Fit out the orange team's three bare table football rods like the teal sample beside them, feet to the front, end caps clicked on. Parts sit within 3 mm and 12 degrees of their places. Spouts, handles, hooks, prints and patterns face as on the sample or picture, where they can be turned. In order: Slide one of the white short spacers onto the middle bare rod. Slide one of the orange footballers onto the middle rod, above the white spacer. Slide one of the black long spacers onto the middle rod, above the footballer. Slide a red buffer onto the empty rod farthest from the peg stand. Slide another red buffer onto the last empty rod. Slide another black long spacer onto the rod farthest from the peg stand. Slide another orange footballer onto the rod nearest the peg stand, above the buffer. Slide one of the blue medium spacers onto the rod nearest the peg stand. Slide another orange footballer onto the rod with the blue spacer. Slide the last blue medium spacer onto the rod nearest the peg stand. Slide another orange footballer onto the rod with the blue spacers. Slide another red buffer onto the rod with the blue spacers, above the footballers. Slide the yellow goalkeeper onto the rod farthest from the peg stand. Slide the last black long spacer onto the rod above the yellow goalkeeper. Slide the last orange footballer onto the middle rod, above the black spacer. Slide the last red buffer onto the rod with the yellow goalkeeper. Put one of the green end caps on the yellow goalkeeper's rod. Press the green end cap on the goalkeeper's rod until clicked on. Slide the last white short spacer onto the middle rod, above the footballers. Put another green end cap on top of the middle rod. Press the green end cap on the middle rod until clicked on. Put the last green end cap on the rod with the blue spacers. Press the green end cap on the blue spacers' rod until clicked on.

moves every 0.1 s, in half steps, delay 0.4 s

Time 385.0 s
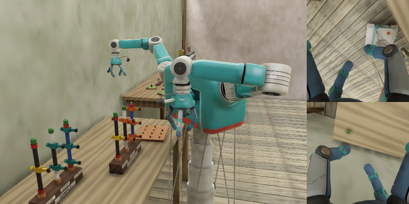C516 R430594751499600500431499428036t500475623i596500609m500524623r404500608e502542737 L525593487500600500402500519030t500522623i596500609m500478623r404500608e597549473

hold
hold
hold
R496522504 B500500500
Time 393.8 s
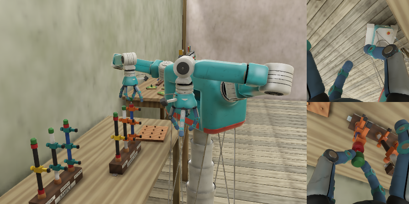C516 R466606626500600501441500419015t500486623i576500621m500514623r424500621e445564694 L525593487500600500402500519030t500522623i596500609m500478623r404500608e597549473

hold
Rt500504498m500494497
R500500500t500499500m500499500
R500498500t500499500m500501500
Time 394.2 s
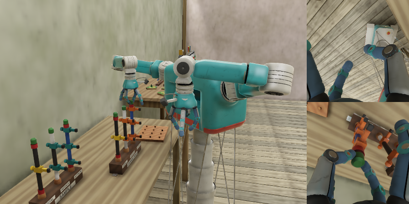C516 R467608626499600501441500419015t500486623i576500621m500514623r424500621e445565693 L526593487500600500402500519030t500522623i596500609m500478623r404500608e597549473

R500492500t500498500m500503500
R502472502t500497500m500504500
R502456502498500498500i501500499r499500499
R502466502t500498500i507500497r493500497
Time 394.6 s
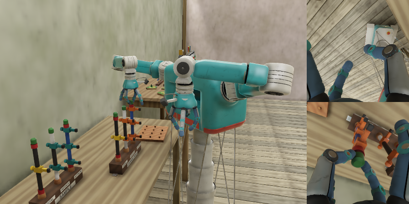C516 R466608626499600501441500419017t500484623i576500621m500515623r424500621e445565693 L526593487500600500402500519030t500522623i596500609m500478623r404500608e597549473

Ri513500493m500502500r489500494
Rt500499500i512500493r486500491
Ri511500493r489500492
Rt500504500i510500492m500496500r490500492
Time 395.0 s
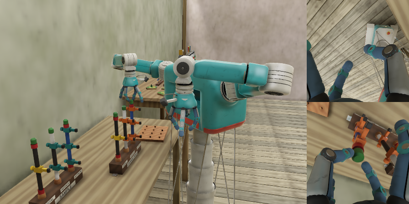C516 R467603626500600500441500419023t500481623i576500621m500519623r423500621e446562694 L526593486500600500402500519030t500522623i596500609m500478623r404500608e597549473

hold
Rt500505500m500496500r496500497
Rt500504500m500495500
Rt500504500m500495500
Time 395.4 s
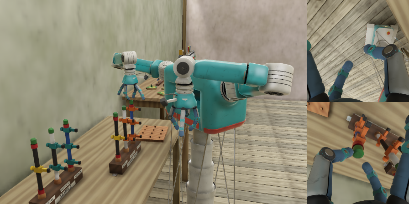C516 R467602626500600500441500419026t500481623i591500613m500520623r409500612e446562694 L526593486500600500402500519030t500522623i596500609m500478623r404500608e597549473

Rt500504500i501500500m500495500
Rt500504500m500495500
Rt500505500m500495500
Rt500505500m500495500
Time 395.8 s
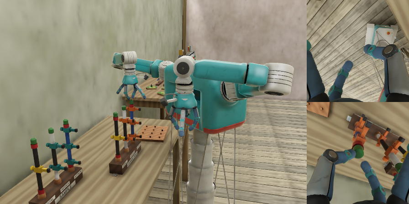C516 R467602626500600500441500419014t500487623i596500608m500515623r404500608e446562694 L526593487500600500402500519030t500522623i596500609m500478623r404500608e597549473

Rt500505500m500495500
Rt500504500m500494500
R500502500t500506496i499500501m500490494r501500501
R500506500t500516489i497500503m500476483r504500504
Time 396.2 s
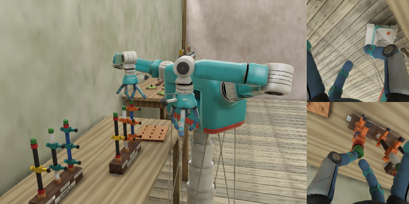C516 R467602626500600500441500419003t500492623i597500608m500509623r404500608e446562694 L526593487500600500402500519030t500522623i596500609m500478623r404500608e597549473

R502508500t500519487i493500505m500473479r505500504
R502506502t500512493i493500505m500483489r505500504
Rt500503498i495500504m500494496r505500504
Rt500507496i494500504m500490494r505500504
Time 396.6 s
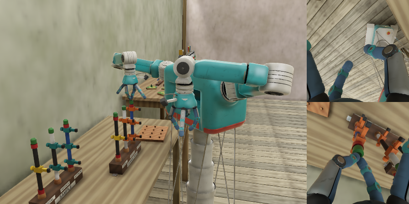C516 R466603626500600500441500419000t500496623i596500609m500505623r404500609e446562694 L526593487500600500402500519030t500522623i596500609m500478623r404500608e597549473

Rt500517489m500476482r506500504
Rt500525480i495500503m500465468
Rt500525480i494500503m500465467r504500503
R502508502t500525480i494500503r506500503
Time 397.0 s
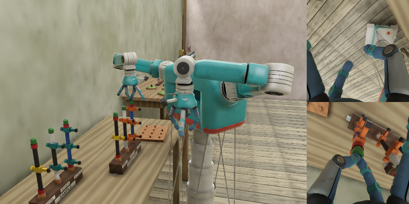C516 R467604626500600500441500419000t500496623i589500614m500504623r410500614e446563694 L526593487500600500402500519030t500522623i596500609m500478623r404500608e597549473

R502514502i494500503r504500503
R502520502i495500502r502500501
R502528502i496500502r502500501
R502532502r498500498
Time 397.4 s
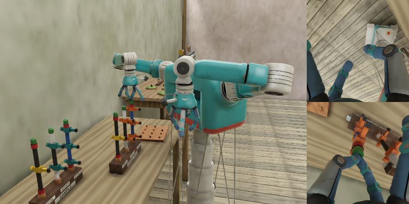C516 R466604626500600499441500419000t500497622i582500619m500504622r415500618e446563694 L526593486500600500402500519030t500522623i596500609m500478623r404500608e597549473

R502532504
hold
hold
R502522504
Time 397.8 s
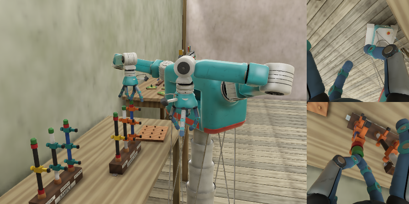C516 R466604625499600499441499420000t500498622i576500621m500504622r421500621e446563694 L526593487500600500402499519030t500522623i596500609m500478623r404500608e597549473

R502512504
R502506502
R502504502
R502502502
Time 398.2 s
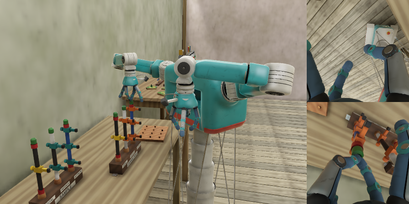C516 R466604625499600499441498420000t500498622i575500622m500504622r420500621e446563694 L526593487500600500402499519030t500522623i596500609m500478623r404500608e597549473

hold
hold
R503478508t500520483i502500499m500470472r498500499
R501454520t500502495i509500495m500490490r491500494
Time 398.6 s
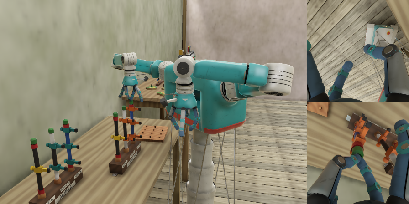C516 R466604626500600499441500419000t500497622i575500622m500504622r420500621e446563694 L526593487500600500402500519030t500522623i596500609m500478623r404500608e597549473

R499442544t500482501i514500492m500517500r486500490
R500442568t500473502i516500490m500527501r489500492
R500448586t500477502i513500491m500527503
R500456588t500486501r496500497
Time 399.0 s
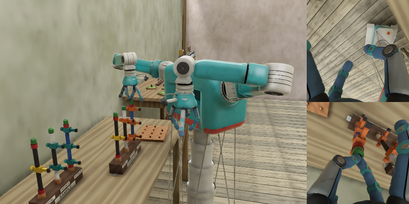C516 R466601627500600500441500419000t500497622i576500621m500504622r419500620e447561695 L525593486500600500402500519030t500522623i596500609m500478623r404500608e597549473

R501464576t500495500r496500496
R502472556i502500498
R500484530r497500497
hold
